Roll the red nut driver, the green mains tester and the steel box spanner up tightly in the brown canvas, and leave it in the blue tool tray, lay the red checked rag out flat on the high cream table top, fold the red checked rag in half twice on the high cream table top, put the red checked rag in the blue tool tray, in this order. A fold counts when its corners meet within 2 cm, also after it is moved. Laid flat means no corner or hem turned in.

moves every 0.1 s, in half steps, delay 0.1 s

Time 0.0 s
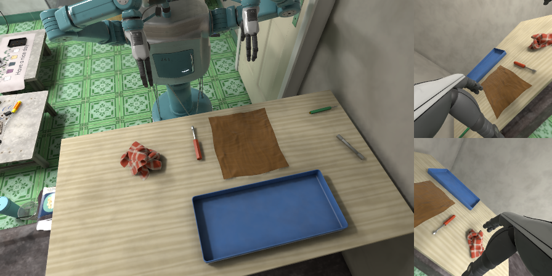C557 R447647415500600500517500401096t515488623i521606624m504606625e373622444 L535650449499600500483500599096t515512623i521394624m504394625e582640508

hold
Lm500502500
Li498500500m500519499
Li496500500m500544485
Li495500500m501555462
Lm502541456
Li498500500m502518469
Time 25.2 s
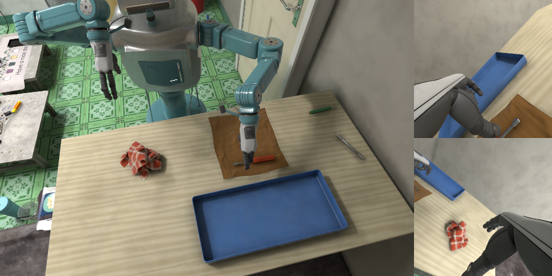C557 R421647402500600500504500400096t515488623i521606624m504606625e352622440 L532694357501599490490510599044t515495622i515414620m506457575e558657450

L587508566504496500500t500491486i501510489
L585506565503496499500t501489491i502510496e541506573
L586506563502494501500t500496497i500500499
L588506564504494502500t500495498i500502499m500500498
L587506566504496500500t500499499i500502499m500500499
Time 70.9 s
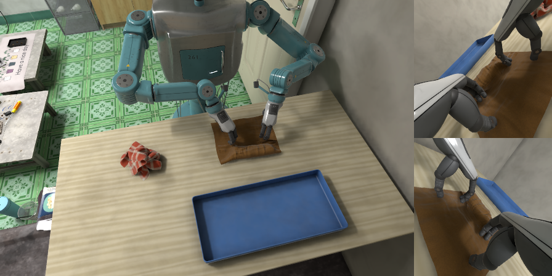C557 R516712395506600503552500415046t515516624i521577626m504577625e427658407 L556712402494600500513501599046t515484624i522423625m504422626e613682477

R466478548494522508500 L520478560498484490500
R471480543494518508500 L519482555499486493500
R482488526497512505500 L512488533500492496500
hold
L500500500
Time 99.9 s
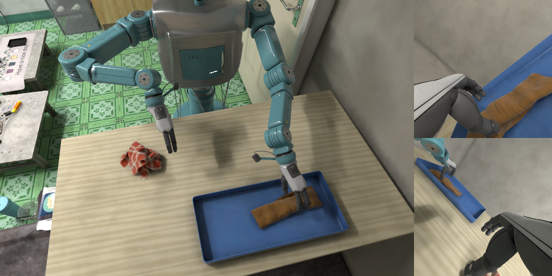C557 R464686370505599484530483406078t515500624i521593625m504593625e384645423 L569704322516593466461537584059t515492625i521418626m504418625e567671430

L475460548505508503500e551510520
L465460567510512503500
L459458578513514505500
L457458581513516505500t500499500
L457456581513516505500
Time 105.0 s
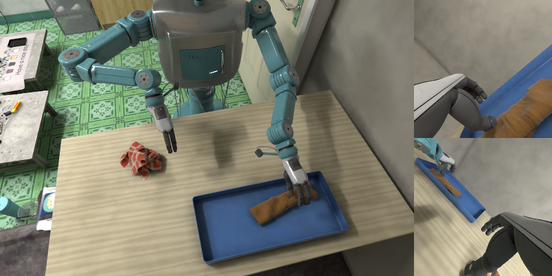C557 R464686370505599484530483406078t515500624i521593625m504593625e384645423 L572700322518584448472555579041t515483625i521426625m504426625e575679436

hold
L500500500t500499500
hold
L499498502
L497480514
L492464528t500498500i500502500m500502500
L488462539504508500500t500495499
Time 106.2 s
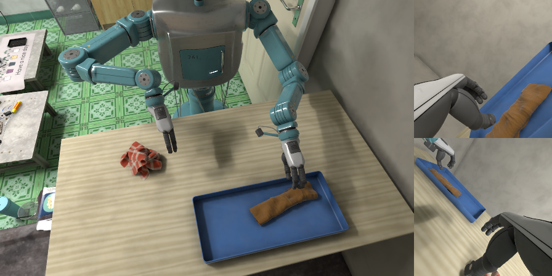C557 R464686370505599484530483406078t515500624i521593625m504593625e384645423 L567691333511588453486548587036t515479625i521428625m504428625e586679442

L476494546517534498500
L474494545516534499500e535478516
L474494545516532499500
L475494543518532500500
L475494543519534499500
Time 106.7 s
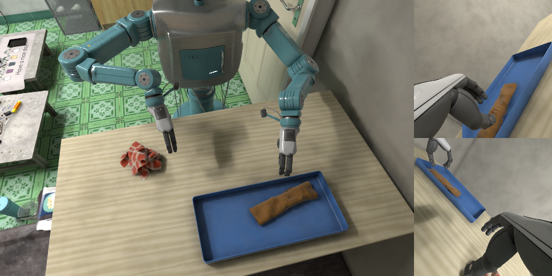C557 R464686370505599484530483406078t515500624i521593625m504593625e384645423 L560689345501593464514535593036t515479625i521428625m504428625e595675446

L475494543517534498500
L474494545517532498500
L474494545516532499500
L476494542516532499500
L479496536516528499500
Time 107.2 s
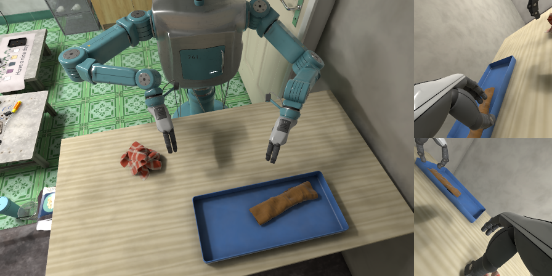C557 R464686370505599484530483406078t515500624i521593625m504593625e384645423 L553688358494598480541521589036t515479625i521428625m504428625e599671447

L486496522512518499500
L495498509
hold
hold
hold
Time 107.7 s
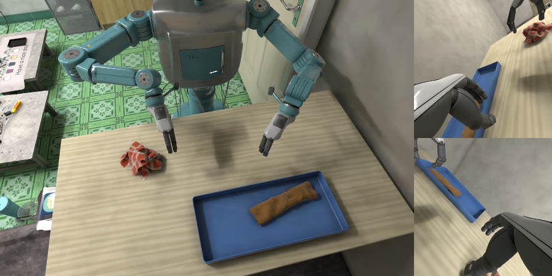C557 R464686370505599484530483406078t515500624i521593625m504593625e384645423 L550687363493599488553514583036t515479625i521428625m504428625e599669447

B500498500
B500491500
B501482501
B501472502
B501463502
B501455503
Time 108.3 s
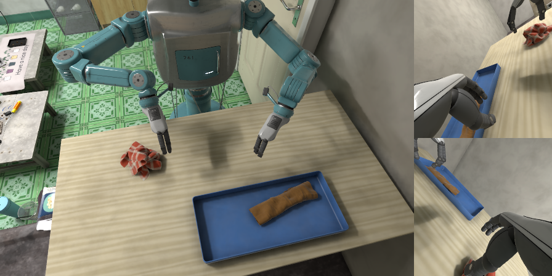C557 R458686368505599484530483406078t515500624i521593625m504593625e377645421 L544687362493599488553514584036t515479625i521428625m504428625e592669446

B502448503
B502442503
B502438503
B502435504
B502433504
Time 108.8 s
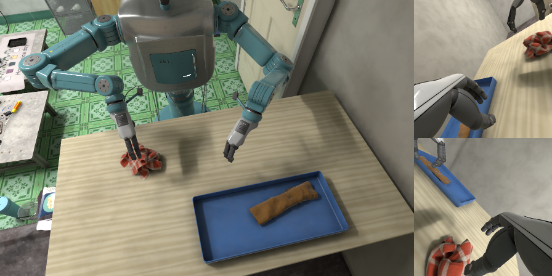C557 R431686363505599484531483407078t515500624i521593625m504593625e350645415 L516687357493599488552514584036t515479625i521428625m504428625e564669442

B502432504
B502432504
B502435504
B502438503
B502443503
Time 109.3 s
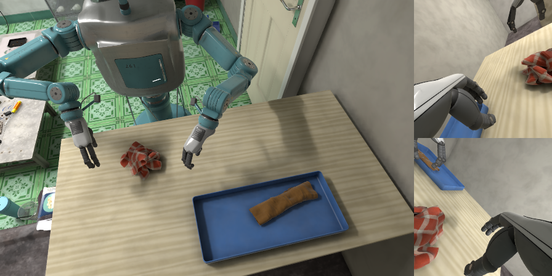C557 R396686355506599484533483407078t515500624i521593625m504593625e315645406 L482687351493599488551514585036t515479625i521428625m504428625e529669436

B502449503
B502456503
B501464502
B500473502
B500482501
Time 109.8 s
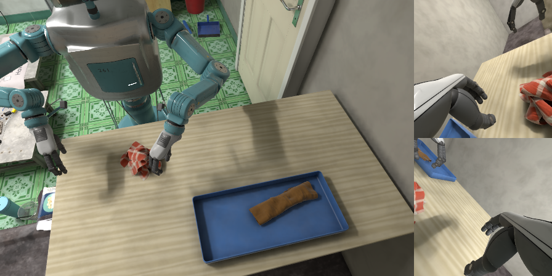C557 R372686349506599484534483407078t515500624i521593625m504593625e290645399 L458687346493599488550514586036t515479625i521428625m504428625e503669432

B501492500
hold
hold
hold
hold
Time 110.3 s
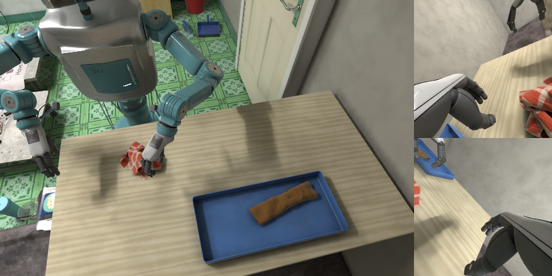C557 R368686348506599484534483407078t515500624i521593625m504593625e285645398 L454687345493599488550514586036t515479625i521428625m504428625e499669431

hold
hold
L488502505500514500500
L477506510501530498500
L471508512500538496500
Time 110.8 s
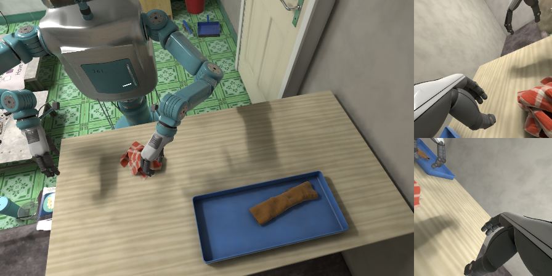C557 R368686348506599484534483407078t515500624i521593625m504593625e285645398 L452688346493599489555514582036t515479625i521428625m504428625e499669431

L469508511500538496500
L470508514501538498500
L470508514501538498500
L470508514501538498500
L468508513502538496500
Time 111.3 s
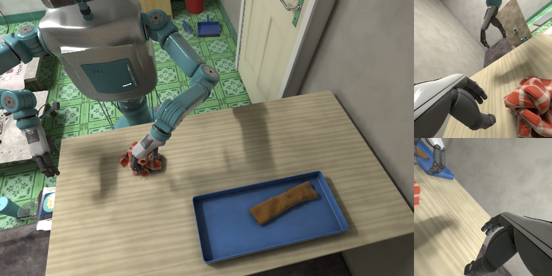C557 R368686348506599484534483407078t515500624i521593625m504593625e285645398 L444690350492599491580511559036t515479625i521428625m504428625e495670427

L470508514500538496500
L471508512499540497500
L471508512501540498500
L468508513502538496500
L468508513502538496500
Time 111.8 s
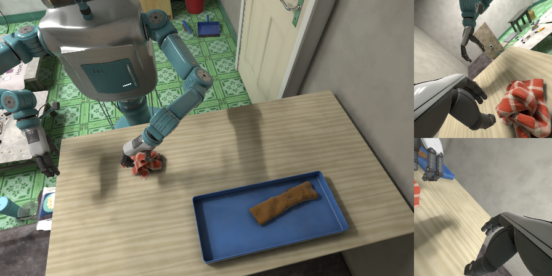C557 R368686348506599484534483407078t515500624i521593625m504593625e285645398 L437692353492600495596509527036t515479625i521428625m504428625e488669422

L470508514500538496500
L470508514499538497500
L470508514501538498500
L468508513502538496500
L469508511500538496500
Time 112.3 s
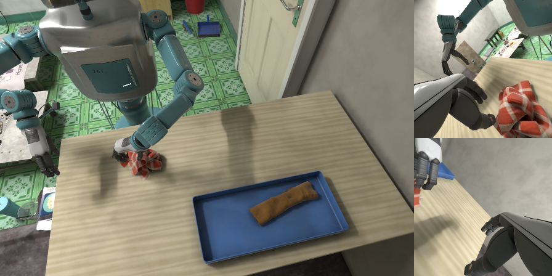C557 R368686348506599484534483407078t515500624i521593625m504593625e285645398 L429694357494600497600506493036t515479625i521428625m504428625e480667416

L468508513500538496500
L470508514502538496500
L470508514502538496500
L470508514501538498500e459476483
L468508513499538497500e461470484
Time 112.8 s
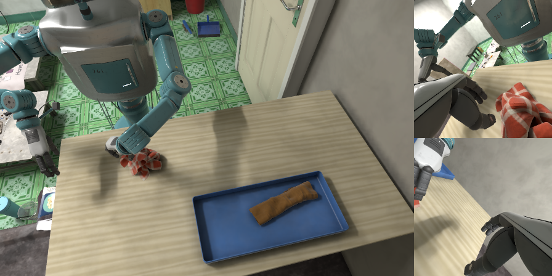C557 R368686348506599484534483407078t515500624i521593625m504593625e285645398 L421696360496600500591503460036t515479625i521428625m504428625e468664411

L470508514500536496500e456476484
L471508512502536496500e451478486
L472508510501534498500e452478488
L483504507501522498500e469482495
hold
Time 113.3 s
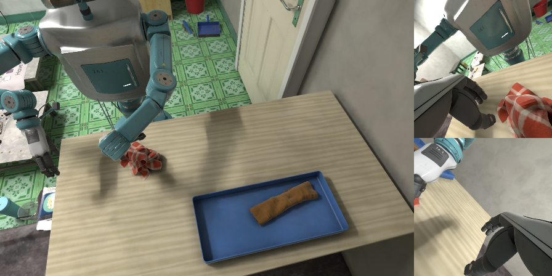C557 R367686348506599484534483407078t515500624i521593625m504593625e285645398 L413698363499600501573501432036t515479625i521428625m504428625e456657407

hold
hold
hold
L499510502496512503500t500495500i500504500m500504500
L501522503495526506500
L500530504495534509500t500498500i500501500m500501500
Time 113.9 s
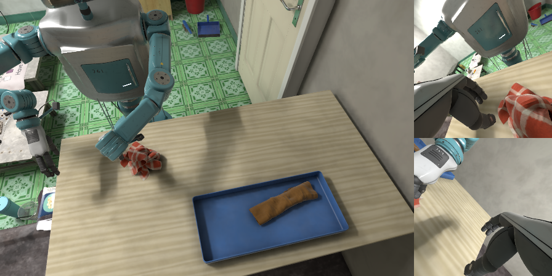C557 R368686348506599484534483407078t515500624i521593625m504593625e285645398 L413699364499600500571501430034t515478625i521428625m504429625e455657407

L502530505495534509500t501492498i500504499m500503499e480500499
L502530505495534506500t500498500i500501500m500501500e483496498
L502528505495534506500t500494499i500503500m500502500e483494498
L503530504496530507500t500503501i500500501m500500501e480500499
L501530503496522507500e487502500
